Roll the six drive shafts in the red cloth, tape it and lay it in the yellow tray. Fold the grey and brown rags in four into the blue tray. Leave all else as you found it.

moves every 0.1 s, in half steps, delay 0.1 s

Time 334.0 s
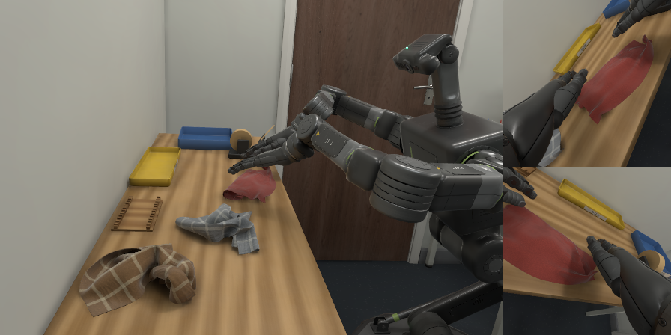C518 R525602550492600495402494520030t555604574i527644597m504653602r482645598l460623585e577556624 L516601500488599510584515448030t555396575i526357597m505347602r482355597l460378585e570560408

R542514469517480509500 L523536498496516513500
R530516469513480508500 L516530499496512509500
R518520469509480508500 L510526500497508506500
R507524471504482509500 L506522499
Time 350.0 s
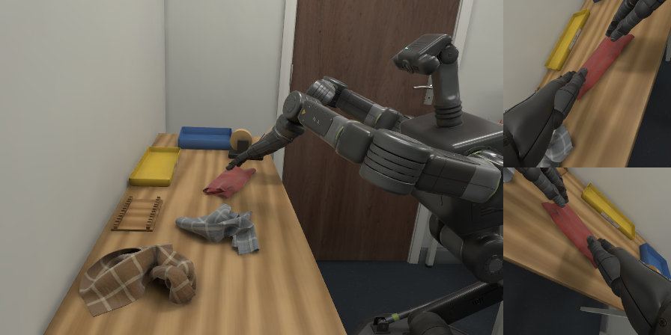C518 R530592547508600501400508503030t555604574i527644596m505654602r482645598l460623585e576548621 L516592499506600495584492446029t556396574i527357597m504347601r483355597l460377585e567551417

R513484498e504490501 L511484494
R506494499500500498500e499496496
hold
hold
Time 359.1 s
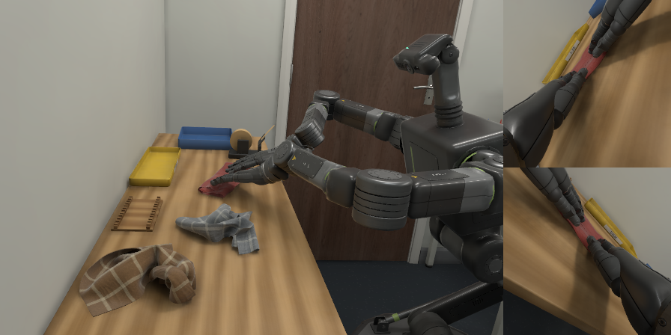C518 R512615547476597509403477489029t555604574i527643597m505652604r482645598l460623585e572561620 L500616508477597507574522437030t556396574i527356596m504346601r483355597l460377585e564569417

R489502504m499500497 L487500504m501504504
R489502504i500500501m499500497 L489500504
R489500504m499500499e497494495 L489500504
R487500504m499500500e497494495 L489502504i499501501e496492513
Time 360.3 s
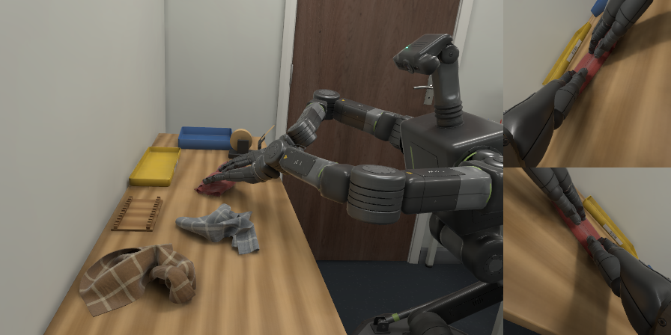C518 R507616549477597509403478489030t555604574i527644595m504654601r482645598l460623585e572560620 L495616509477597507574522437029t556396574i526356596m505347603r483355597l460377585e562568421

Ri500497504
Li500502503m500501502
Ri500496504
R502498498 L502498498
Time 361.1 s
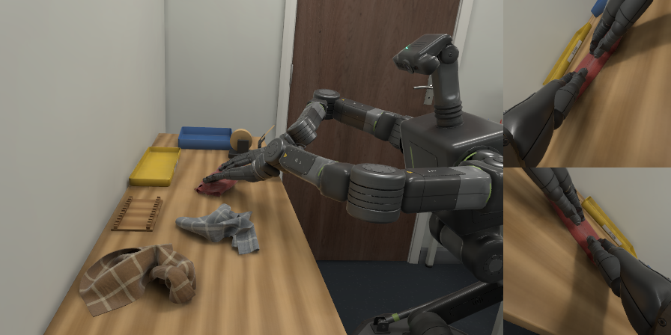C518 R507614549478597509403479489028t555604574i527642599m505653602r482645598l460623585e572560620 L495614509477597506574522437027t556396574i527358598m505349606r483355597l460377585e562568421

R510458512497502504500i500501499m500500499 L491462502504506499500i500499499m500501500
R518452524497502508500i500502497 L485460505511512496500i500498498m500496494
R524442535496504511500i500503497 L474460507516518493500
R531436544494504513500 L466456510518522491500
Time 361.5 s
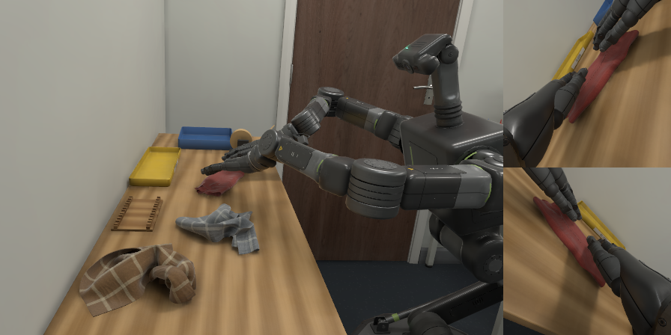C518 R509606553474596507404475491029t555604574i527642598m505653602r482645598l460623585e576558623 L493607511480597512571523433026t556396574i527357597m504352608r483355597l460377585e562566422

R532436549493504515500 L463454512520524493500
R531436550493504515500 L463454512521524494500
R531436550493504515500 L461456511522526492500
R533434551493504515500 L464456510522526492500
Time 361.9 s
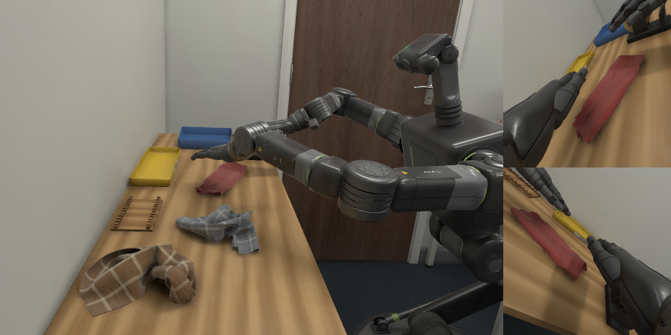C518 R515593563464593503407464495030t555604574i527644597m505653602r482645598l460623585e589559633 L485598514489595528560529426027t556396574i527357597m504350606r483355597l460377585e560569427

R533438551496506513500 L468460510520524493500
R533446551496504513500 L474468507515518495500
R531456554497502514500 L483478505511512496500
R530464558499502514500 L492488501
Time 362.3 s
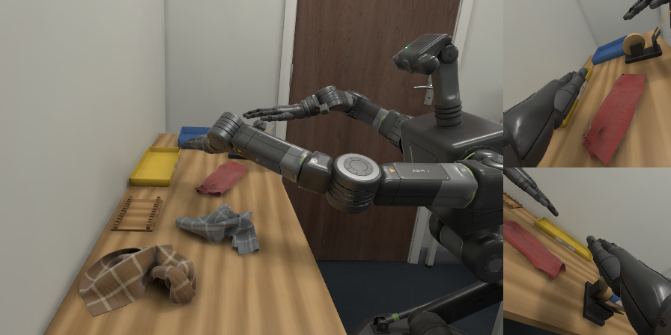C518 R521581574455589501411455500030t555604574i527644597m505653602r482645598l460623585e604563640 L478591516500591541550536421027t556396574i527357597m504350606r483355597l460377585e557571441

R530470556499502514500
R532472559499502514500
R532476561499500514500 L503498496
R530476558501500514500e575548500
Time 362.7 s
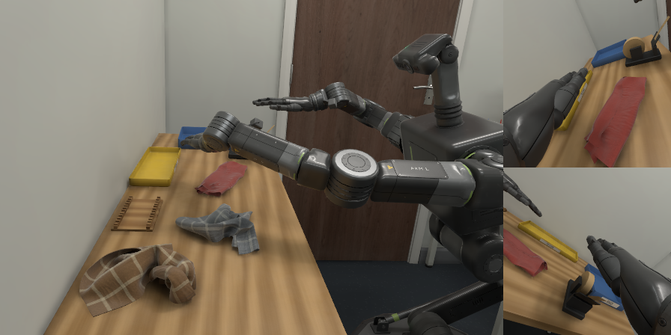C518 R527575587446584501416446501030t555604574i527644597m505653602r482645598l460623585e620570644 L478590517501591543549537421027t556396574i527357597m504350606r483355597l460377585e557570445

R528476556501502514500e564548495
R522480545500502510500
R517484532501500508500
R511492518
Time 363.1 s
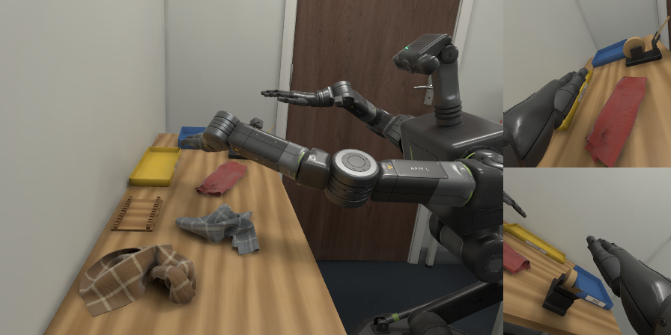C518 R531570598438579501421438501030t555604574i527644597m505653602r482645598l460623585e634580644 L478590517500591542549537421027t556396574i527357597m504350606r483355597l460377585e556570445

R505494507500500502500
R502496500
hold
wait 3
L505496497
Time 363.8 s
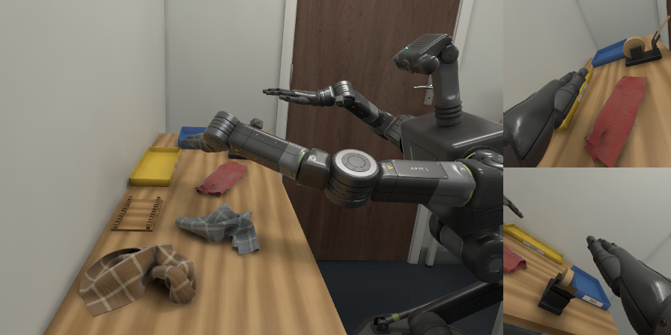C518 R532570600437578501422437501030t555604574i527644597m505653602r482645598l460623585e637581643 L478590517500591542549537421027t556396574i527357597m504350606r483355597l460377585e556570445

hold
hold
hold
Rr500501498
Rt511493504i498495505m499493508r500500499
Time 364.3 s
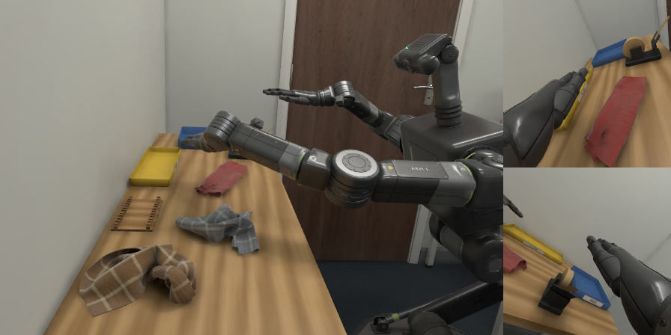C518 R532570600437578501422437501030t555604574i527644597m505653602r482645598l460623585e637581643 L478590517500591542549537421027t556396574i527357597m504350606r483355597l460377585e557570444

Rt523468521i494484516m499453524r501479516l500493507
Rt514437539i490474521m500408508r504427520l506457519
Rt480414546i491473519m502403468r507400487l515424501
Rt441413531i494476513m502439454r506422456l517428472
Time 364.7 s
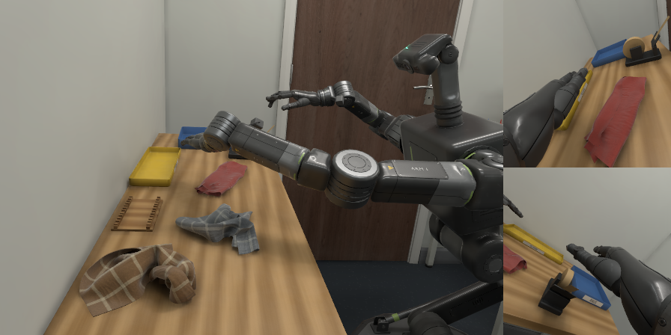C518 R532570600437578501422437501025t577563602i519624615m504582622r485598620l464598602e637581643 L478590517500591542549537421027t556396574i527357597m504350606r483355597l460377585e557570445

Rt449446514r504465450l507457460
Rt470469499m501497490l506489471 L502496498
Rt491488497m500499494l504499491
Rt492494498m500500495r500500497l502500495
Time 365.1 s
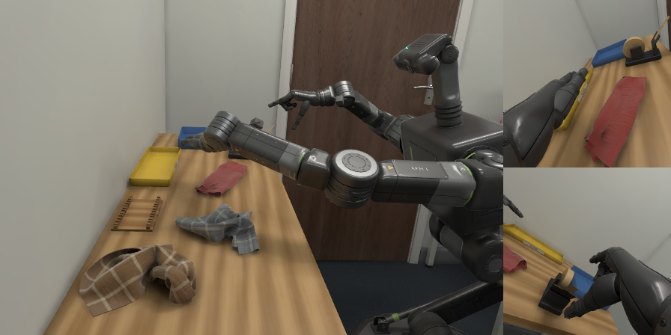C518 R532570600437578501422437501068t522492624i515606623m506544579r490540568l478538563e637581643 L478590517500591542549537421027t556396574i527357597m504350606r483355597l460377585e557570445

Rm500500496l501501497 Lt501504504i497510510m500501500r500502502
Rl501500498 Lt500515510i491539527m499544520r501525518l500507507
Rl500500499 Lt493529514i491571530m500589506r504570520l505542519
Lt481540509i495580517m502597470r507597486l514576501
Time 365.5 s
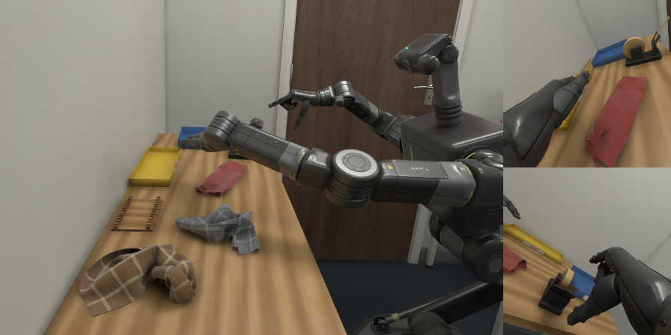C518 R532570600437578501422437501072t515488623i515606624m506544574r490540566l479539560e637581643 L478590517500591542549537421013t555404582i520379616m503374623r483369609l460382589e557570445

Lt468546496i499559502m503562448r506577453l516572472
Lt475533495r504536451l506543458
L502498498t486518494i500511497l504511472
Lt493506498i500503499m500500496r500500492l504501492
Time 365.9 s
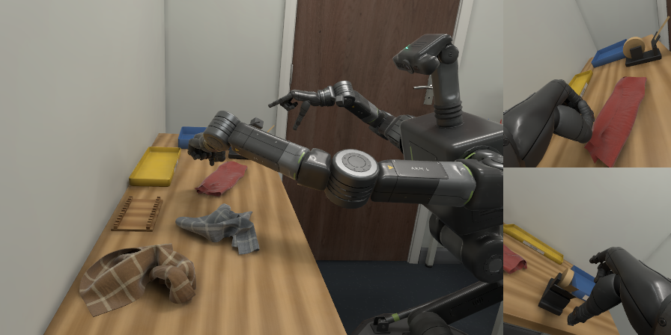C518 R532570600437578501422437501072t515488623i515606624m506544574r490540566l479539560e637581643 L478590517500591542549537421000t526452583i517448626m506457577r490460571l476462566e557570445

Rt500507501i500497501 Lt498502499i500502499l502500496
R502498498t500512501i500492502 Lt498502499i500502500
R500500498t500515501i500489502 Li500501500r500500499
R498502498t500512500i500488501 Lt499501499
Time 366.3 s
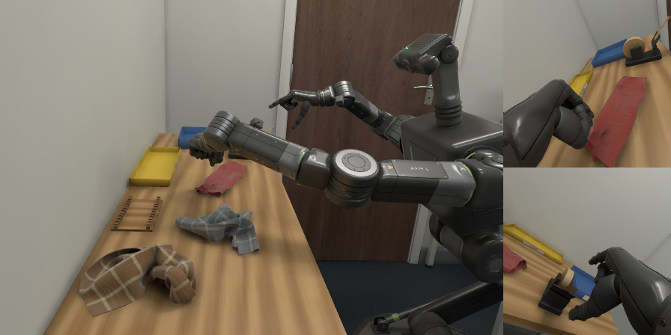C518 R532570600437578501422437501060t515497624i515600625m506544574r490540566l479539560e637581643 L478590517500591542549537421000t522455581i517451625m506456575r490460567l478462560e556570445

R496504497t500512500i500489500
R496506499t500514500i500490500
R494506499t500515500i500490500
R494506499t500513500i500489500
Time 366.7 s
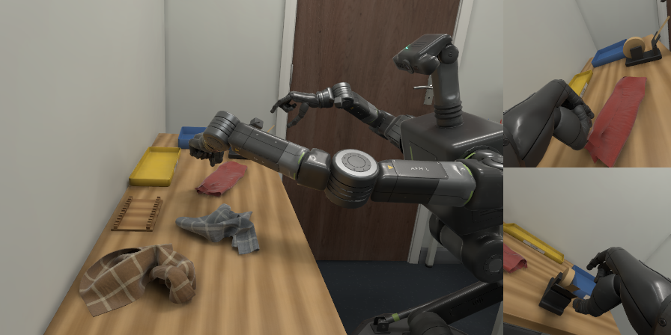C518 R531572600437578501422437501037t515513624i515586626m506544574r490540566l479539560e637581643 L478590517500591542549537421000t521456580i517452625m506456575r490460566l478462560e556570445

R494506499t500509500i500490500
R496506499t500508500i500489500
R496506497t500503500i500488500
R494504499t501506498i501490498m500500499l500501499
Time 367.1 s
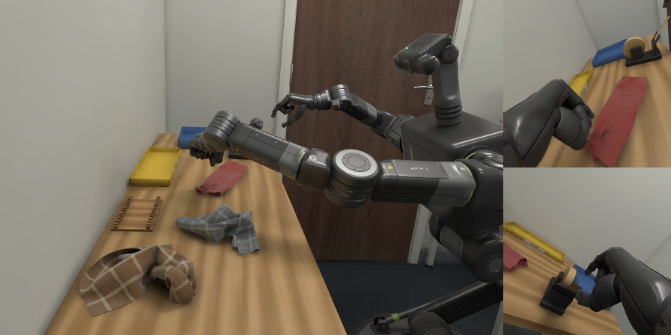C518 R529573600437578501422437501018t515525625i515573626m506544574r490540566l479539560e637581643 L478590517500591542549537421000t521456580i517452625m506456575r490460566l478462560e556570445

R494504499t500501500i500497500m500500501l500501500
R496506499t500502499i500496499m500500501
R496506499t501513497i502485496m500500498r500500498l501500499
R494506499t499500500i499499500m500500499r500500501l501500500
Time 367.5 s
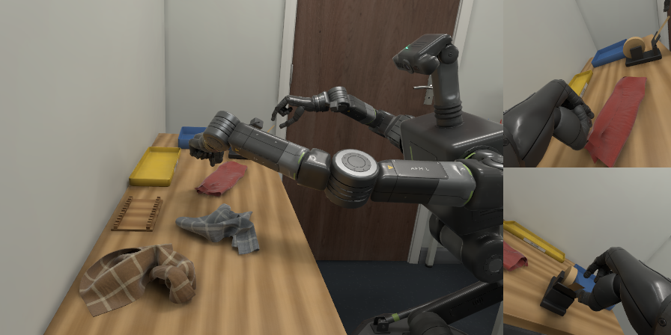C518 R528575600437578501422437501011t515528624i516565625m506543575r490540566l478539560e636580643 L478590517500591542549537421000t521456580i517452625m506456575r490460566l478462560e556570445

R494506499t500504499i500496499r500501500
R496506499t499493502i498508502m500500501r500500501
R496506499m500500501
R496506497
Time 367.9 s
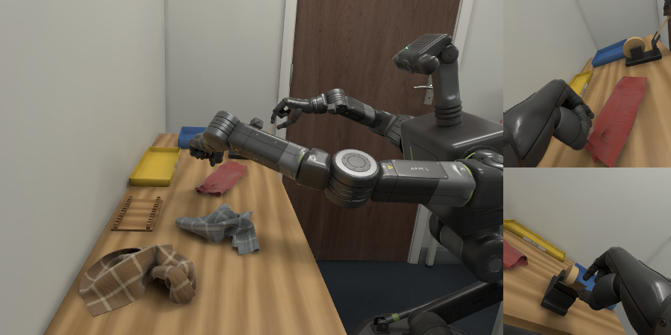C518 R526577600437578501422437501007t515531623i516562624m506544574r490540566l479539559e636580644 L478590517500591542549537421000t521456580i517452625m506456575r490460566l478462560e556570445

R494506497
R494504499
R496504499
R498502498
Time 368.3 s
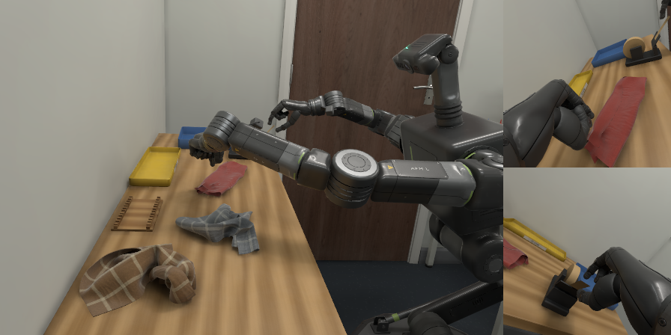C518 R525579600437578501422437501011t515528624i515565625m506544574r490540566l479539559e635580644 L478590517500591542549537421000t521456580i517452625m506456575r490460566l478462560e556570445

R498502498
hold
hold
hold
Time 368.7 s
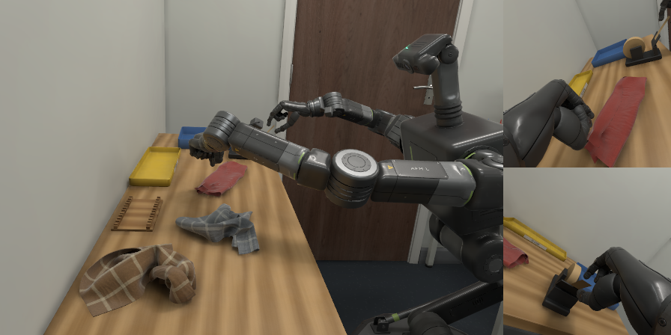C518 R524580600437578501422437501011t515528624i515565625m506544574r490540566l479539559e635579644 L478590517500591542549537421000t521456580i517452625m506456575r490460566l478462560e556570445

Rt500505500i500496500
hold
Rt500505500
Rt500504500i500496500
Rt500504500i500496500
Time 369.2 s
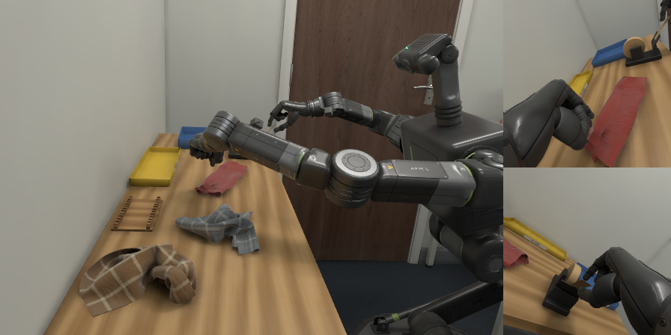C518 R524580600437578501422437501004t515533624i515561625m506544574r490540566l479539559e635579644 L478590517500591542549537421000t521456580i517452625m506456575r490460566l478462560e556570445

Rt500504500
Rt500504500i500496500
Rt500504500i500496500
Rt500504500i501496500
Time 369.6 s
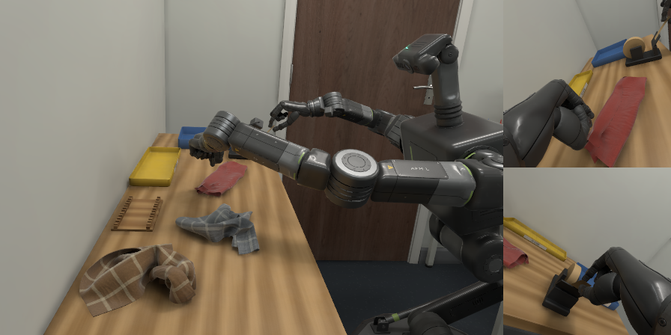C518 R524580600437578501422437501000t515537624i516557625m506544574r490540566l479539559e635579644 L478590517500591542549537421000t521456580i517452625m506456575r490460566l478462560e556570445

Rt500504500i501495500
Rt500501500i500498500
Rt501509497i502490497m500500499r500500499l500500499
Rt502519493i503482493m500500497r500500497l500500497
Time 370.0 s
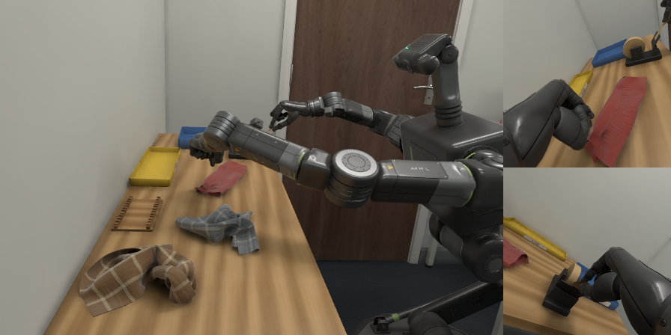C518 R524580600437578501422437501000t515540625i516553626m506544574r490540566l479539559e635579644 L478590517500591542549537421000t521456580i517452625m506456575r490460566l478462560e556570445

Rt502523490i504478489
R502496498m500500497r500500497
Rm500500497r500500497l501501498
Ri504478490m500500497l501501498
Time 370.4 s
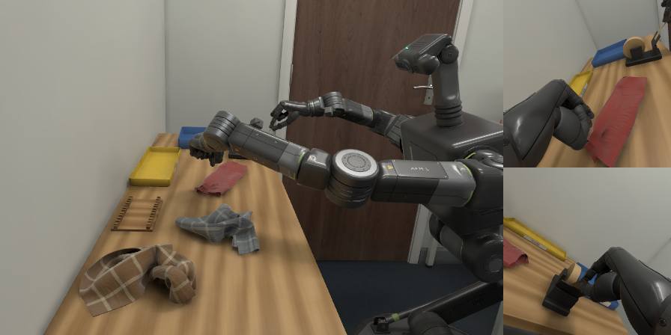C518 R524580600437578501422437501000t515541624i517553626m506544571r490540563l479540557e635579644 L478590517500591542549537421000t521456580i517452625m506456575r490460566l478462560e556570445

Rm500500497r500500497l501501498
R500496498500500498500m500500497r500500497l500500498
R498494500499500494500m500500497l500500498
R494492499500500488500m500500497r500501497l500500498
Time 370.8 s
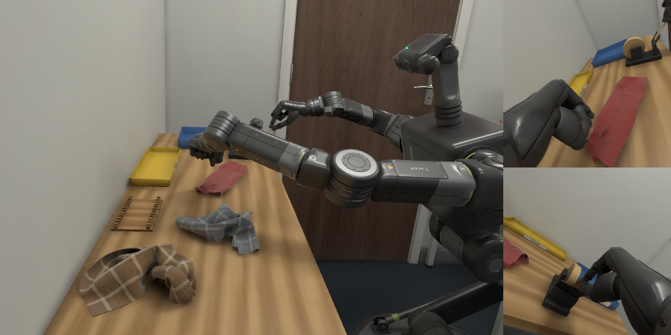C518 R524579600438579501421438501000t515540624i516553626m506544567r490540559l479540554e635579644 L478590517500591542549537421000t521456580i517452625m506456575r490460566l478462560e556570445

R490490498501500482500m500500497l500501498
R486490497500500478500
R486490499500500478500m500501498r499501499l500501499
R486490499500500478500
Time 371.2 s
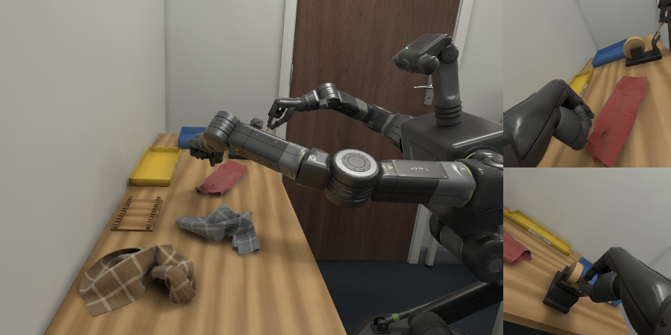C518 R522579600450586501414450501000t515540624i516553626m506544564r490541557l478541552e628575644 L478590517500591542549537421000t521456580i517452625m506456575r490460566l478462560e556570445

R486490497500500478500r500502499
R486492497500500478500
R486494497500500480500
R486494499500500480500
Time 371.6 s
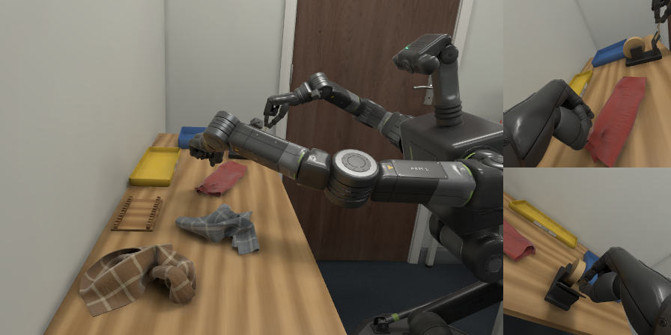C518 R519578600464593501407464501000t515541624i516553626m506545563r490543556l478542551e619570644 L478590517500591542549537421000t521456580i517452625m506456575r490460566l478462560e557570445

R486494499500500480500
R486494499500502480500
R486496499500502480500
R486494497501500482500
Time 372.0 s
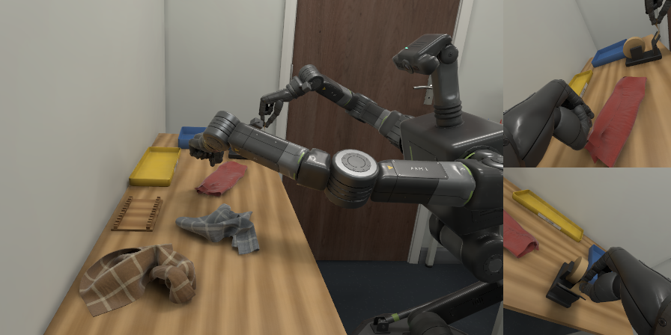C518 R516577600478598500402478502000t515541624i516553626m506545563r490543556l478542551e611565642 L478590517500591542549537421000t521456580i517452625m506456575r490460566l478462560e557570445

R490490498500500488500
R494486499499500494500
R494484499501500496500e489486494
R496484499e489482494
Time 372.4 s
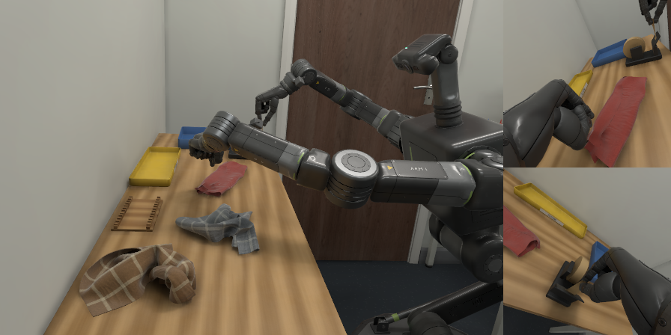C518 R514576600487599500401487502000t515541624i516553626m506545563r490543556l478542551e606562640 L478590517500591542549537421000t521456580i517452625m506456575r490460566l478462560e557570445

R496480497500500498500
R496484497
R496488497500500498500
hold
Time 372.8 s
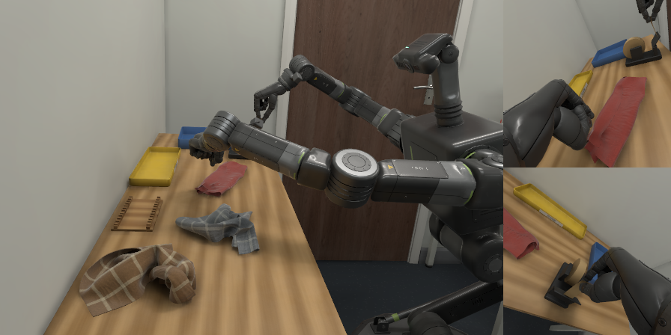C518 R513574600489599500401489502000t515541624i516553626m506545563r490543556l478542551e604559639 L478590517500591542549537421000t521456580i517452625m506456575r490460566l478462560e557570445

hold
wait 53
R502492498
R500488500
R500484498500500502500
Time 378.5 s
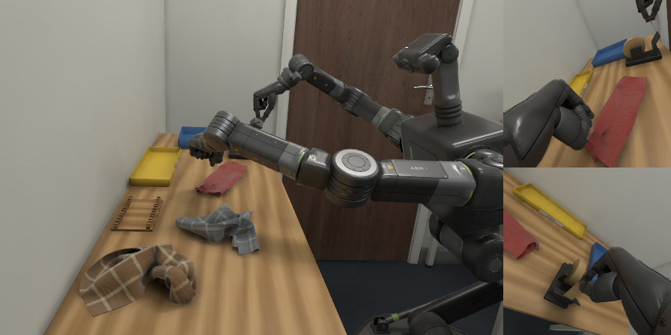C518 R512573600489599501401489502000t515541624i516553626m506545563r490543556l478542551e603559639 L478590517500591542549537421000t521456580i517452625m506456575r490460566l478462560e557570445

R500482498
R500482498499500504500
R500480498
R500482498502500502500
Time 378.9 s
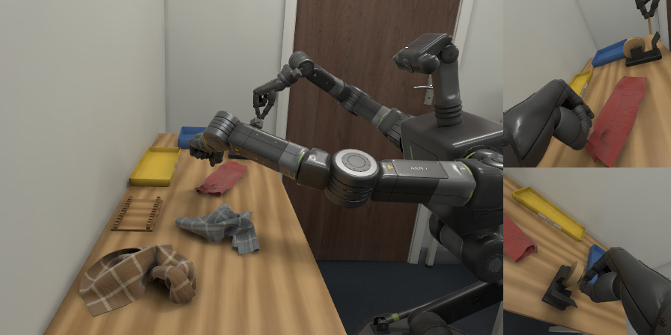C518 R512570600488599500401488501000t515541624i516553626m506545563r490543556l478542551e602558639 L478590517500591542549537421000t521456580i517452625m506456575r490460566l478462560e557570445

R500482498502500502500
R500484500
R500486500
hold
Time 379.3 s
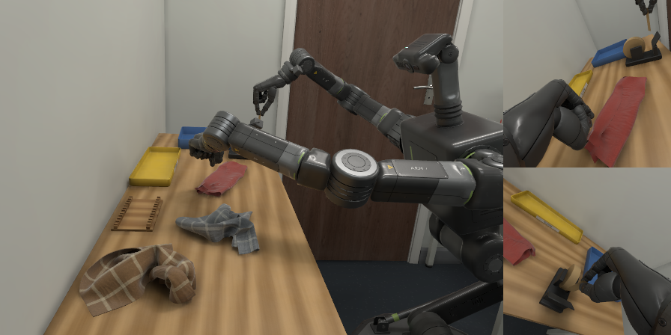C518 R511567600486599500401486501000t515541624i516553626m506545563r490543556l478542551e602557638 L478590517500591542549537421000t521456580i517452625m506456575r490460566l478462560e557570445

R503496496
hold
hold
R500498488499502504500
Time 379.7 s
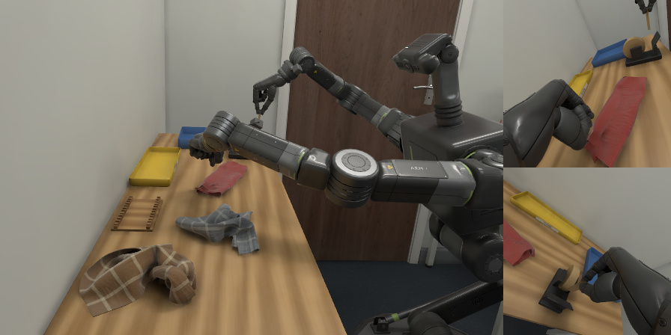C518 R511566600486599501401486501000t515541624i516553626m506545563r490543556l478542551e602557638 L478590517500591542549537421000t521456580i517452625m506456575r490460566l478462560e557570445

R498502475501502508500
R495506458502502513500
R494508444501504514500
R492510433501506518500
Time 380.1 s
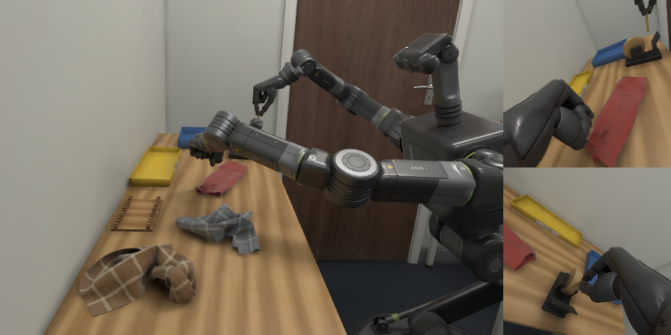C518 R510567596481598501402481503000t515541624i516553626m506545563r490543556l478542551e601557638 L478590517500591542549537421000t521456580i517452625m506456575r490460566l478462560e557570445

R491510429500506520500
R489512429500504520500
R486512430502506521500e467484482
R484514430502506521500
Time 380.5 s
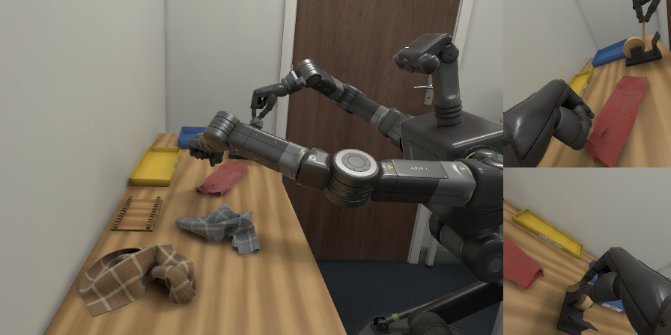C518 R508570582468595502405468506000t515541624i516553625m506545563r490543556l478542551e596556636 L478590517500591542549537421000t521456580i517452625m506456575r490460566l478462560e557570445

R482512430502506521500
R480514433504506521500
R480516433504508523500
R480516433504508523500
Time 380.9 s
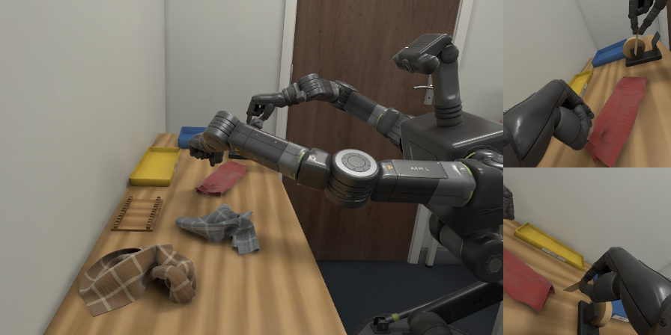C518 R503573568454589506412454509000t515541624i516552625m506545563r490543556l478542551e587553631 L478590517500591542549537421000t521456580i517452625m506456575r490460566l478462560e557570445

R480514431504508521500
R480514433504506521500e437492444
R480514433504506523500
R480514433504508523500
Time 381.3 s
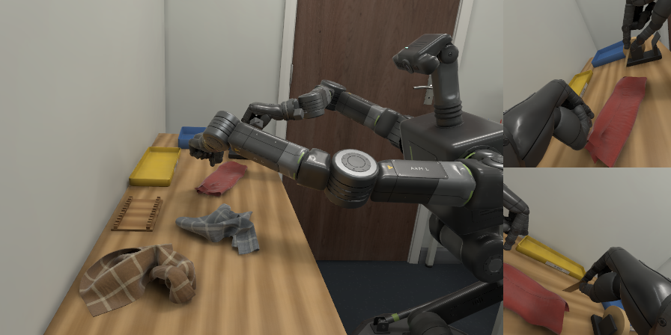C518 R498576554442580511421441513000t515541624i516552625m506545563r490543556l478542551e574552620 L478590517500591542549537421000t521456580i517452625m506456575r490460566l478462560e557570445

R480516431502508521500
R480516433502506521500
R481518440503506519500e454486420
R484518454503506515500e469464427
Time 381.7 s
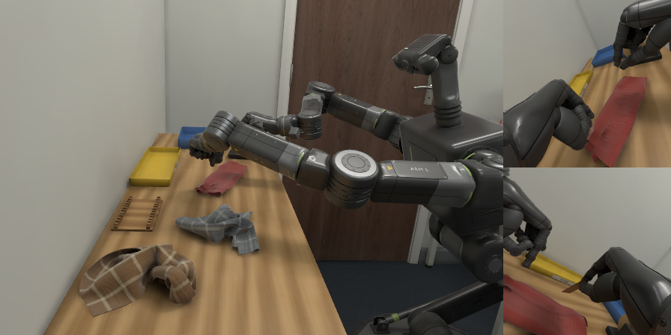C518 R493580541430570516431429515000t515541624i516552625m506545563r490543556l478542551e562553606 L478590517500591542549537421000t521456580i517452625m506456575r490460566l478462560e556570445

R489516470502504511500e480468441
R495522485501502506500e488484465
R497526495e492494478
R498524502e495494483
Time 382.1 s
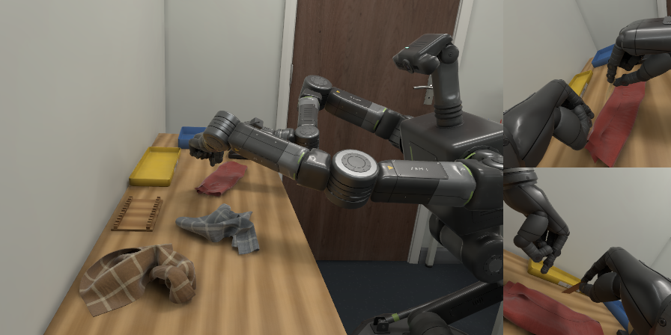C518 R490584534425564519438423516000t515541624i516552625m506545563r490543556l478542551e557547594 L478590516500591542549537421000t521456580i517452625m506456575r490460566l478462560e557570445

R498522502e496494487
R500516500e497498493
R500510498e497498493
Re497500493
